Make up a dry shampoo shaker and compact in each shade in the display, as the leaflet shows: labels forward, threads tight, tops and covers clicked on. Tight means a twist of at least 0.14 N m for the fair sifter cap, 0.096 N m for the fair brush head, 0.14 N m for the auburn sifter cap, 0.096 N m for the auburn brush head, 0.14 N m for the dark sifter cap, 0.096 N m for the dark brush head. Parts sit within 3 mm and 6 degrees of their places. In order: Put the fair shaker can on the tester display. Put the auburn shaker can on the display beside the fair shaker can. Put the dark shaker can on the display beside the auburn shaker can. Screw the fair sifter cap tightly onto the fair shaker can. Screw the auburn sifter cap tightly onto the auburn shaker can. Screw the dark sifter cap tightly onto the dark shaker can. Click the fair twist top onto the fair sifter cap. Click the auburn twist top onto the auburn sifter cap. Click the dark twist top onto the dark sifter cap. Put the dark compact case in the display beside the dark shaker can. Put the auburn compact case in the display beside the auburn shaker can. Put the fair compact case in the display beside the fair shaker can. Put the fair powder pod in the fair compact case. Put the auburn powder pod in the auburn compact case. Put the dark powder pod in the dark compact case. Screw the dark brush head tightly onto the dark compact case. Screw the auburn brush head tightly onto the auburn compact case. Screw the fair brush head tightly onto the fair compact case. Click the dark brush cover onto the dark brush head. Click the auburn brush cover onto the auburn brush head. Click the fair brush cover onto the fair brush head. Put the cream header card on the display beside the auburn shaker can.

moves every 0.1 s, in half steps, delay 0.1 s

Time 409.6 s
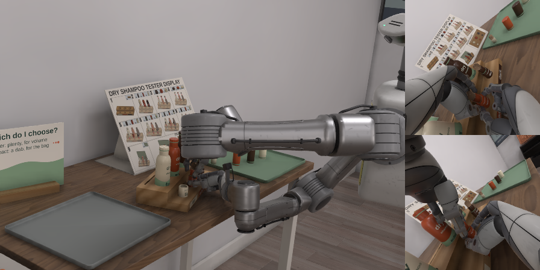C516 R507646644411526537538500593011t516532633i517570635m507548568r489546560e605653655 L506637644473596495545509411029t515472635i525427636m507427635r489456571e510577537

Rt502515496 L503498505497460503500
Rt501516496 L505498503497486503500
Rt502516496 L504498501
Rt502516496
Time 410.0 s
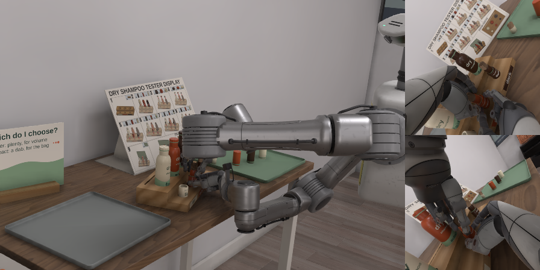C516 R507646644411526537538500593011t516532634i517569635m507548568r489546560e605653654 L506637645474596488565509425029t515472635i525427636m507427635r489456571e510580546

Rt502516495 Lt501497500i500502500m500502500
Rt502516495 L505498503500500500500t501494500i500506500m500506500
L507500504t502491500i500509500m500509500
L507500504t501494500i500506500m500505500
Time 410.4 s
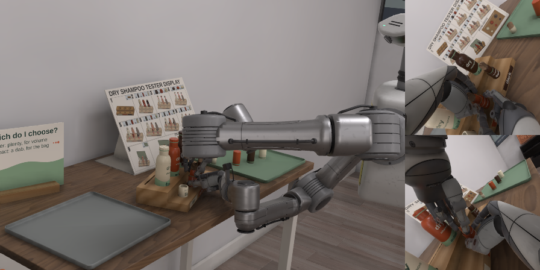C516 R507646644411526537538500593011t516532634i517569635m507548568r489546560e605653654 L506637645474596488565509425021t515468635i526431636m507430636r489456571e510580546

Lt501495500i500506500m500506500
Lt500495498i500503499m500502499
Lt501487496i499506498m500505498r500500498
Lt502479492i498509496m500508495r500500497
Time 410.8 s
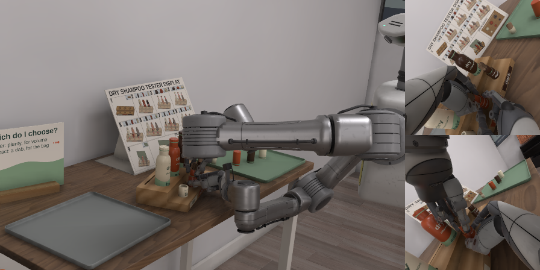C516 R507646644411526537538500593010t516532634i517570635m507548568r489546560e605653654 L506638645474596488565509425014t516466635i526435636m507435636r489456571e510580547

Lt502478492i498510496m499509496r500500497
Lt502478492i498511496m499510496r500500497
L502496500500504500500t502479492r500500497
L502496498500524500500t502479493i498512496m500508496r500500497
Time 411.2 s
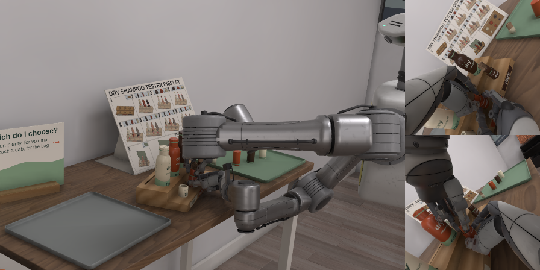C516 R507646644411526537538500593010t516533634i517570635m507548568r489546560e605653654 L506638645474596488565509425011t516463634i526435635m506437635r489456567e510580547

L503498497500550500500t502479493r500500497
L503498495500574500500t502479493r500499497e498474428
L501498494500590500500t502479493r500499497
L501498494500598500500t502480493r500499497
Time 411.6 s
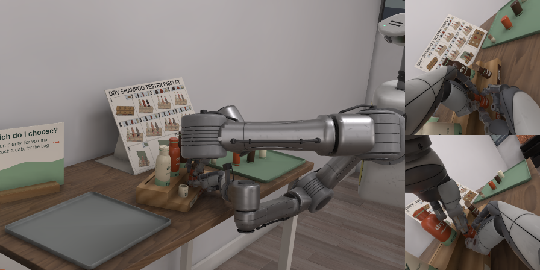C516 R507646644411526537538500593010t516532634i517570635m507548568r489546560e605653654 L506638644471596498531508405011t516463634i527435635m506437635r489456563e510577538

L501498494500594498500t501480493e503410470
L501498496502568498500t501480493r500499498
L498498500502538498500t501480493i497513496m500508497
L500498500500524498500t501480493r499498499
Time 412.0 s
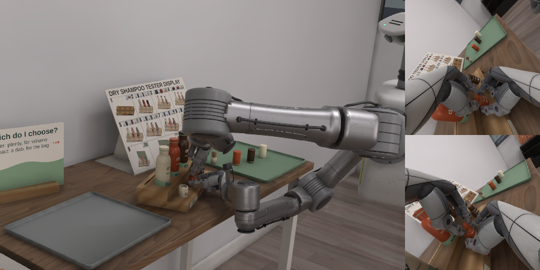C516 R507646644411526537538500593011t516532634i517570635m507548568r489546560e605653654 L506638644474595515475508403011t516463634i527435636m506437635r489455561e510562530

L502498500500522498500t501480493
L502498498500522498500t501480492i497513495
L500498498498522500500t501480493e515420552
L500498500498522502500t501480493
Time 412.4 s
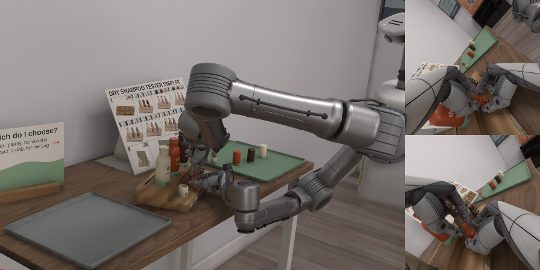C516 R507646644411526537538500593011t516532634i517569635m507548568r489546560e605653654 L506638644478596519460509409011t516462634i526434636m506436635r488453560e512551535

L500498502500520502500t501481493
L504498501498530502500t501481493i497514495
L501500496498548500500t501481493
L501498496498562500500t501481493
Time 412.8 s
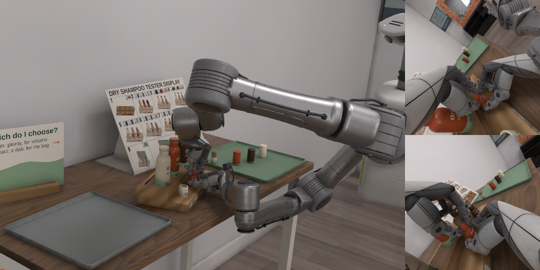C516 R507646644411526537538500593011t515532634i517569635m507548568r489546560e605653654 L505638644481596522443507418011t516462634i526434636m506436635r488453560e512549537

L498498498498574500500t501481493
L498498498498586500500t501481493
L498498498498586498500t501481493e502560582
L498498498498578498500t501481493
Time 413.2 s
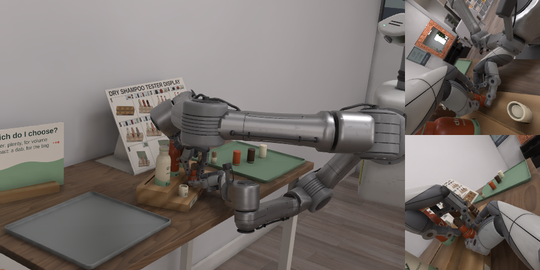C516 R507646644411526537538500593011t515531634i517569635m507548568r489546560e605653654 L505638644495595529408508461011t516462634i526434636m506436635r488453560e510570540

L500498500498554500500t501481493
L502498498498526500500t501481493
Lt501481493
Lt500481493
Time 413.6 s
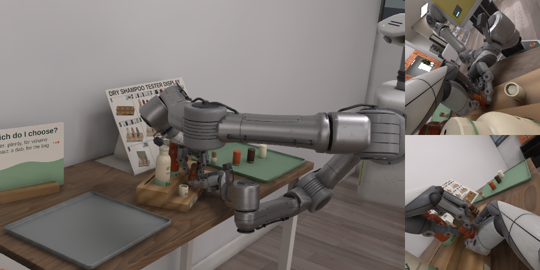C516 R507646644411526537538500593011t515531634i518568635m507548568r489546560e605653654 L505638644506595529401509491011t516462634i526434636m506436635r488453560e511575553

Lt500481493
Rt505527490i503478491m500500501 L502498500t500490497i499507498m500504498
Rt507540482i506466483 Lt500499500i500501500m500501500
R503498503500500500500t507541481i506465482 Lt500501500i500499500m500499500
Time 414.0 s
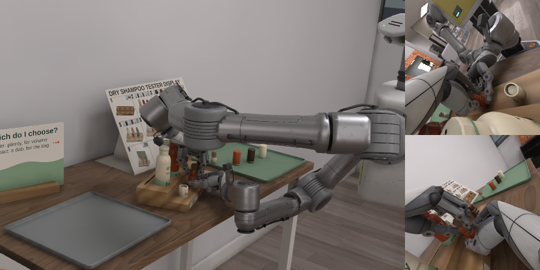C516 R507646644411526537538500593011t515531634i518568635m507548568r489546560e605653654 L505638644506596529401508491012t516463634i527434636m506436635r488453560e511575553

Rt507543480i506464482m500501499
Rt507543479i507465482 Lt500501499i499499499m500499499
Rt507543479 Lt500501500
Rt507542480 Lt499505500i500496500m500495500
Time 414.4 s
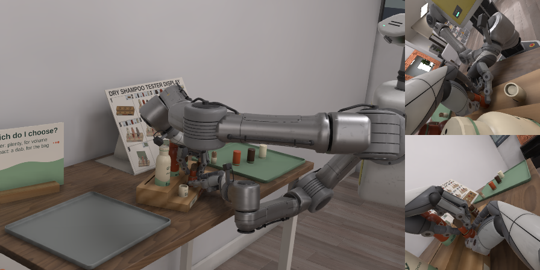C516 R507646644411526537538500593010t515532634i517567635m507549568r489546560e605653654 L505638644506596529401508491015t516464634i526432636m506434636r488453560e511575553

Rt507542480 Lt499507501i500493500m500492500r500502505
Rt508542480i507464482 L504498501500486502500t499506500i500494500m501492499r501503507e498496491
Rt507542480 L506498499500462500500i499498500m501496500r501502508
Rt507542480 L506498499500438500500m501500500r500501506e493480429
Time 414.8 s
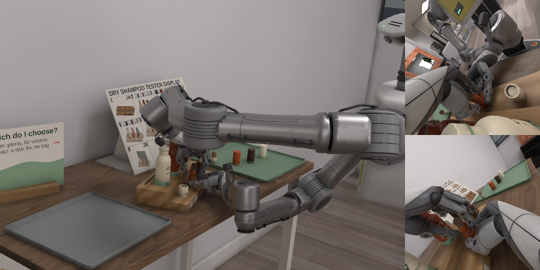C516 R507646644411526537538500593010t516532634i517568635m507549568r489546560e605653655 L505638644503596529402508484029t515471634i526425635m507425635r489456565e510575552

Rt507542480 L506498499500418500500t500501500i500502500r500501504
Rt507542480 L508496500500414500500i500501500e499446430
Rt507542480 L510496500502422500500r500500501e505428452
Rt507542480 L507496504503428503500r500500501
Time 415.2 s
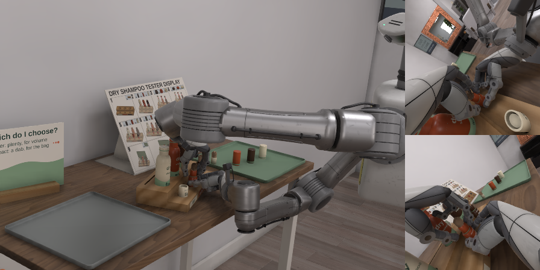C516 R507646644411526537538500593010t516532634i516568635m507549568r489546560e605653655 L505638644488596525425507434029t515472634i526427636m507426635r489457570e510567537

Rt507542480 L507498504504442501500
Rt507542480 L506494501504458501500e513422517
Rt507542480 L506498499502470500500
Rt507542480 L512498501502474498500
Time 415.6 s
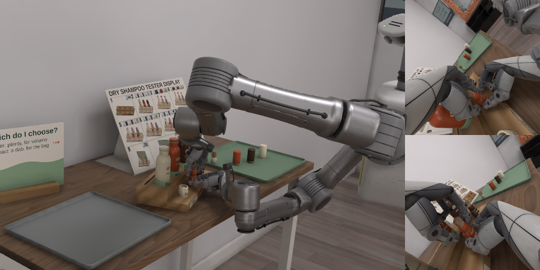C516 R507646644411526537538500593010t516532634i516568635m507549568r489546560e605653655 L505638644478596519455507411029t515472634i525427636m507426635r489457571e512548537

Rt507542480 L510502500502474498500
Rt507542480 L504500501502472500500
Rt507541480 L503498503502470502500
Rt507541480 L505498505500452502500
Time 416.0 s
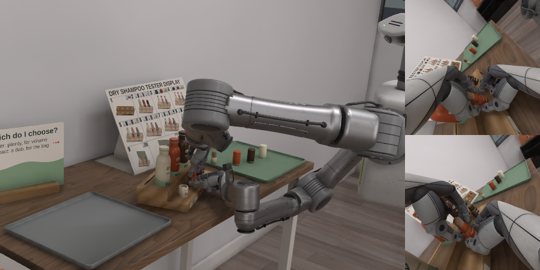C516 R507646644411526537538500593010t516532634i516568635m507549568r489546560e605653655 L506638644476596515473508404029t515472634i525427636m507426635r489457571e511558531

Rt507541480e498500500 L507500506500426500500e497592505
Rt507541480 L505498507502408500500e498586534
Rt507541480 L504498509502404502500
Rt507541480 L504498509502412502500e501544578
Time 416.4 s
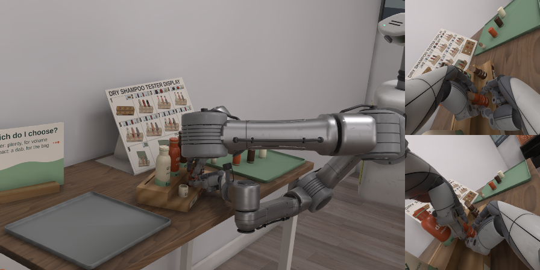C516 R507646644411526537538500593010t516532634i516568635m507549568r489546560e605653655 L506638644472596503517508402029t515472634i525427636m507426635r489457571e510575532

Rt507541480 L505500505499426504500e502526574
Rt507541480 L503498503497452503500
Rt507541480
Rt507541480 L504498501498496502500
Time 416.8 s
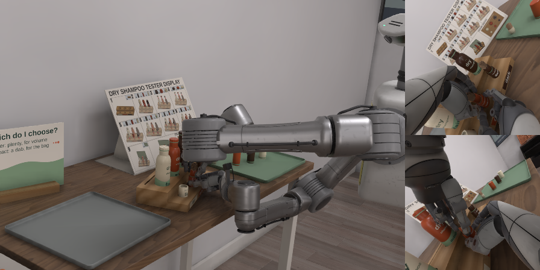C516 R507646644411526537538500593010t516532634i516568635m507549568r489546560e605653654 L506638644474596489565509425029t515472634i525427636m507426635r489457571e510581545

Rt507541480 L504498501
Rt507541480 Li500501500
Rt507541480 Lt501496500i500505500m500504500
Rt507541480 L503498503t501493500i500508500m500508500
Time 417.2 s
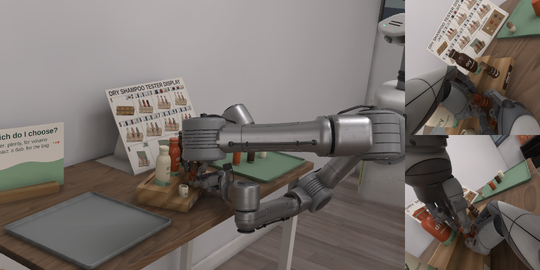C516 R507646644411526537538500593010t516532634i516568635m507549568r489546560e605653654 L506638644474596488566509425029t515472634i525427636m507426635r489457571e510581546

Rt507541480 Lt502490500i500508500m500510500
Rt507541480 L503498503t501494500i500506500m499505500
Rt507541480 Lt500502500i500501499m499505500
Rt507541480 Lt500493497i499506498m499503498r500500499
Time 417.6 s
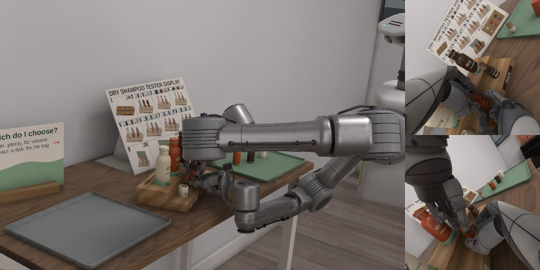C516 R507646644411526537538500593010t516532634i516568635m507549568r489546560e605653654 L506637644474596488565509425015t516466635i526434636m507435636r489457571e510581546

Rt507541480 Lt502481493i498511496m500507496r500500497
Rt507541480 Lt503470488i497515494m500510494
Rt507541480 Lt503472489i497515494m500510495r500500497
Rt507541480 Lt502473489i497516494r500500497
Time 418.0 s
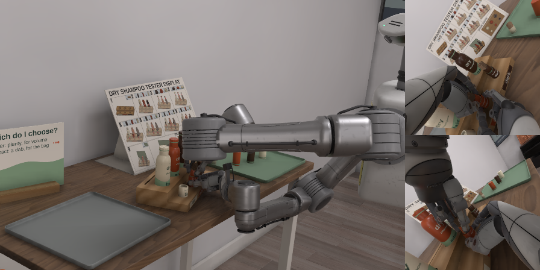C516 R507646644411526537538500593010t516533634i516568635m507549568r489546560e605653654 L506638644474596488565509425012t516464633i526435635m507437634r489457569e510581546

Rt507541480i508463481 L502498500500520500500t502474489r500500497
Rt507541480 L502498498500546500500t502474489r500500497
Rt507541480 L503498495500572500500t502474489r500499497e497476430
Rt507541480 L501500494500590500500t502474490r500499497
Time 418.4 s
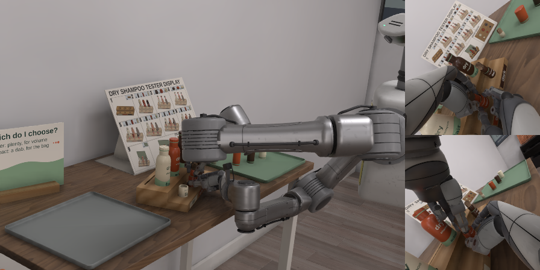C516 R507646644411526537538500593010t516533634i516568635m507549568r489546560e605653654 L506638644472596493548508413011t516463633i526434635m507437634r489456565e510580542

Rt507541480 L501500494500602500500t502474490r500499497
R502498502t507541480 L501500494500604498500t502474490e503396470
Rt507541480 L499500496501582496500t502474490r500499498
Rt507541480 L498498498503552497500t502475490i497517494
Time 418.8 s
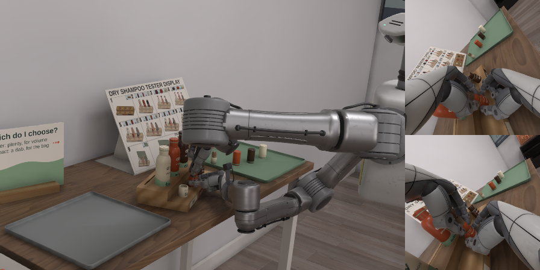C516 R507646644411526537538500592010t516533634i516568635m507549568r489546560e605653655 L506638644473596512480507402011t517462633i525434636m507437634r489455561e510567530

Rt507541480 L502500498500534498500t501475490r500498499
Rt507541480 L498500500500528500500t501475490e515412552
Rt507541480 L496498499500524502500t501476490i498519493e510448539
Rt506541480 L500498500500526502500t501476491
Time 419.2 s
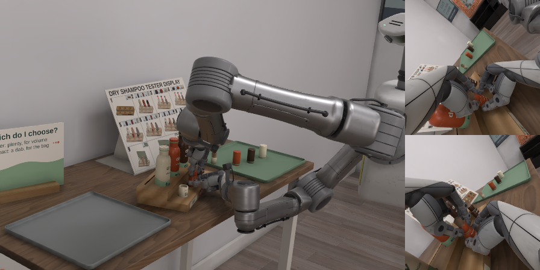C516 R507646644411526537538500592010t516532634i516568635m507549568r489546560e605653654 L505638644478596520456509410010t517462633i525433636m507437634r489453560e512548536

Rt506541480 L504498499498528500500t501477490
Rt506542480 L505500497498536500500t501477490
Rt506541480 L500500498498556502500t500477491
Rt506542480 L498500498498576502500t500477490e488604528
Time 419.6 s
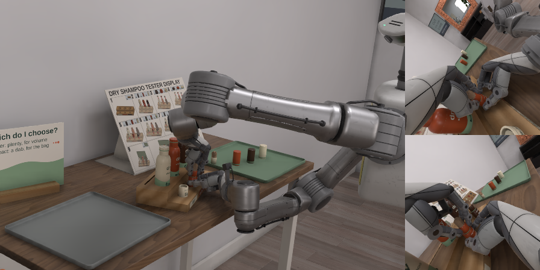C516 R507646644411526537538500592010t516532634i517568635m507549568r489546560e605653654 L505638644483595524437508422009t517461633i527433636m507439634r489453560e511554535

Rt506542480 L500498498498578498500t500477491i495520492m499506498
Rt506542480i507465482 L500498498498566498500t500477491i495521492m500504499
Rt507542480i507465483 L500500498498544500500t500479492m500499501
Rt507543480 L500500498498526502500t499485494i497520492m500495502
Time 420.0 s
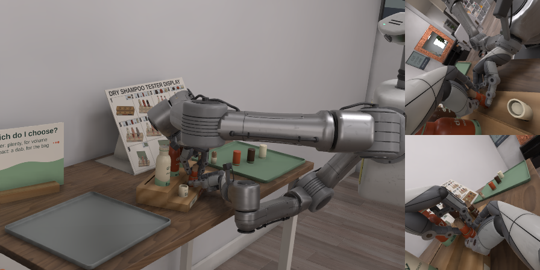C516 R507646644411526537538500592011t515531634i517567634m507549568r489546560e605652654 L505638644497595530408509462006t517460632i525431637m506444632r489453560e510571542

Rt507543479 Lt499483493i497522491m500496501
Rt507543479 L503500497498504500500t499480492i497524491m500499500
Rt507543479 Lt499480492i497523491m500507496
Rt507543479i507466483 Lt499479492m500508496
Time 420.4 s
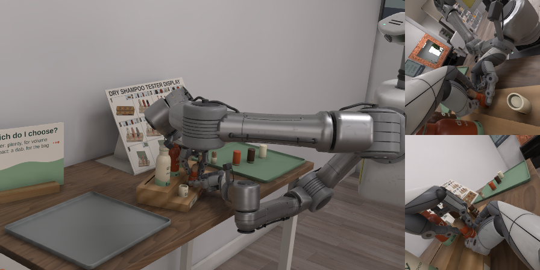C516 R507646644411526537538500592011t515531634i517567634m507549568r489546560e605652654 L505638644499595530405509469008t517460632i525431636m506441633r489453560e510573545

Rt507543479 Lt499482493i498520493m500505497
Rt507543479 Lt499493498i500509498m500499501
Rt507543479 L502500498498502502500t500501500i500499500m500496502
Rt507543479 Lm500496502
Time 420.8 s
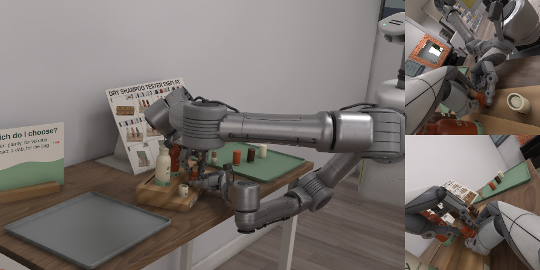C516 R507646644411526537538499592011t515531634i517567634m507549568r489546560e605652654 L505638644499595530405509469007t517460633i526430637m506445631r489453560e510573545

Rt507543479 L500500498t500501500m500496501
Rt507543479 Lt500501500i500500499m500496501
Rt507543479 Lt500503500i500499499m500494501
Rt507543479 Lt499507500i500497499m500487502r500501502
Rt507543479 L502500498500496502500t499508501i500497499m501483503r500502506
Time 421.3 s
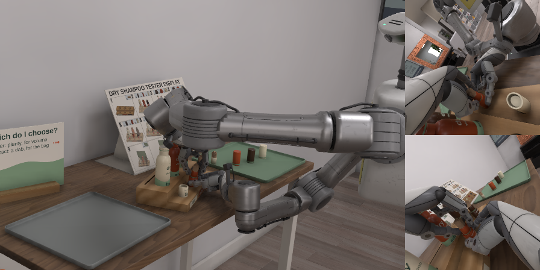C516 R507646644411526537538500593011t515531634i517567634m507549568r489546560e605653654 L505638644499596529405509470012t517462633i525427636m506442632r489453560e510573546

Rt507543479e498500502 L504500499500478502500t499507501i500499499m501484503r500503507e498488481
Rt507543479 L506498499500456500500t499504501i500501500r500502507
Rt507543479 L508496500500434500500i500502500m500500501r500501505e499458449
Rt507542479 L508496502500420502500t500501501m500504500e504428454
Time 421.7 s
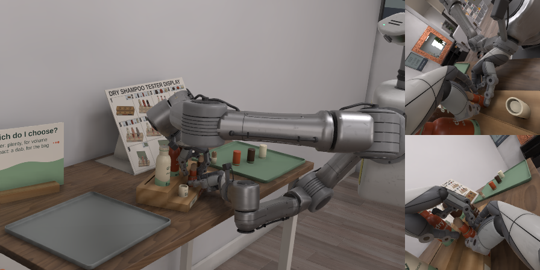C516 R507646644411526537538500593010t516532634i517568634m507549568r489546560e605653654 L505638644495596528411508456030t515470634i525425635m507423635r489456567e510570541

Rt507542479 L508496502502432500500r500500502e506426473
Rt507542479 L510494502504454501500
Rt507542479i507464482 L505496503502470500500
Rt507542479 L505496503502474500500
